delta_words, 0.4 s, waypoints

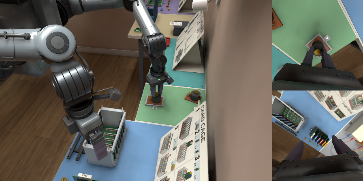R -137 494 361, 4 100 0, 61 -3 -79, 94. L 80 759 850, 0 100 0, -89 0 -45, 30. Base. Camera 825, -2 66 75, 100 3 0

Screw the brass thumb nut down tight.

R down 1 L down 1 ccw 50 B500500500
